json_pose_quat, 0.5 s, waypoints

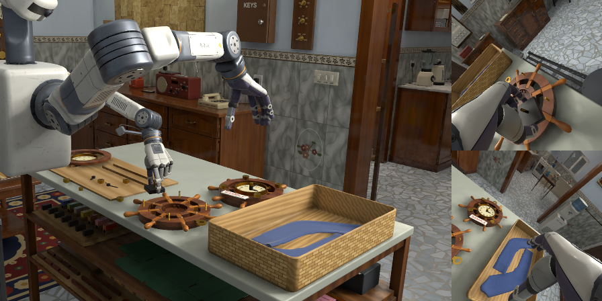R 436 -448 353, 0 0 -100, 100 0 0, 96, tips 15 -12 123, 21 106 124, 4 106 125, -13 107 122, -28 104 102. L 430 -66 82, 0 4 -100, 28 96 4, 30, tips 15 -19 124, 15 -82 125, 7 -45 62, -10 -42 56, -22 -42 51. Base. Camera -483 -1298 599, 69 68 -25, 71 -70 3
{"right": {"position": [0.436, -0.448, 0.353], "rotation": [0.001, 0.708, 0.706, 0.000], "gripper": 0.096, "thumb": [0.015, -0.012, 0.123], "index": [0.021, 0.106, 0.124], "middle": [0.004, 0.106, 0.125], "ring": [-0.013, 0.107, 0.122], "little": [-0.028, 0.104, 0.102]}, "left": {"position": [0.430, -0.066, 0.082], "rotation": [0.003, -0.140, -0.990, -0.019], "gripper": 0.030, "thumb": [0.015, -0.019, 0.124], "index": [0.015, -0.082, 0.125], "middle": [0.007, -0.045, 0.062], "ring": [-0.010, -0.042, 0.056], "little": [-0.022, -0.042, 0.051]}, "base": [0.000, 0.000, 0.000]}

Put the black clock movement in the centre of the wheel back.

{"right": {"position": [0.435, -0.449, 0.353], "rotation": [0.001, 0.708, 0.706, 0.001]}, "left": {"position": [0.445, -0.150, 0.063], "rotation": [-0.003, -0.032, -0.999, 0.003], "gripper": 0.015, "thumb": [0.016, -0.033, 0.121], "index": [0.016, -0.068, 0.124], "ring": [-0.010, -0.042, 0.057], "little": [-0.021, -0.042, 0.051]}}
